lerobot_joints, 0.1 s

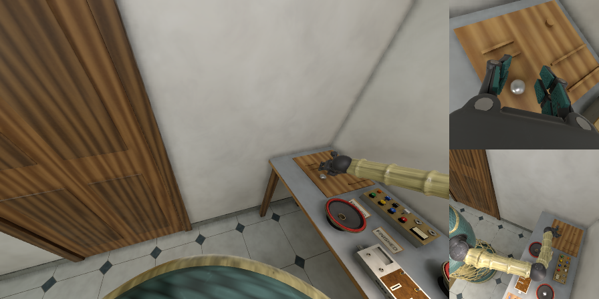R joints 100 55 52 94 46 43 83, 893 -447 82, 62 -17 -76, -26 -97 0, 57. Torso joints 719. Base. Camera 133 19 776, 74 18 -65, 24 -97 0
{"j1.pos": 99.5, "j2.pos": 54.5, "j3.pos": 52.3, "j4.pos": 94.4, "j5.pos": 46.1, "j6.pos": 43.4, "j7.pos": 83.0, "grip.pos": 51, "t1.pos": 718.9, "forward.pos": 0.0, "left.pos": 0.0, "turn_left.pos": 0.0}

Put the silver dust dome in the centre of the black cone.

{"j1.pos": 98.9, "j2.pos": 54.6, "j3.pos": 52.3, "j4.pos": 94.6, "j5.pos": 45.1, "j6.pos": 43.4, "j7.pos": 83.8, "grip.pos": 51, "t1.pos": 718.9, "forward.pos": -0.1, "left.pos": 0.0, "turn_left.pos": 0.0}
